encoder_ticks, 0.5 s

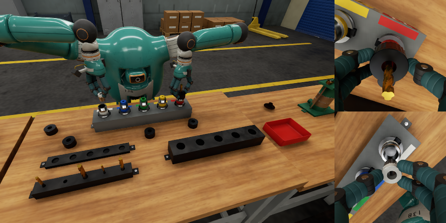R joints 136 79 -81 131 -60 89 38, 346 -162 172, 0 -1 -100, -74 -67 0, 16, tips 0 -17 145, 12 17 147, -12 16 146. L joints 122 83 -76 135 -68 88 -170, 351 191 127, 1 0 -100, -36 93 -1, 38, tips 0 27 145, 12 -27 146, -12 -27 146. Torso joints 408. Base. Camera 969 -61 549, -74 22 -63, 26 96 3
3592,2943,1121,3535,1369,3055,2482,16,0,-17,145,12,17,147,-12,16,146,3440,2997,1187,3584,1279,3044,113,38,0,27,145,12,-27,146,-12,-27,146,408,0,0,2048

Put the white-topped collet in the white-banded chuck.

3572,2951,1114,3541,1350,3044,2472,2,0,-6,141,12,8,144,-12,8,144,3439,2995,1190,3584,1278,3046,93,23,0,-2,133,12,-4,138,-12,-3,139,408,0,0,2048
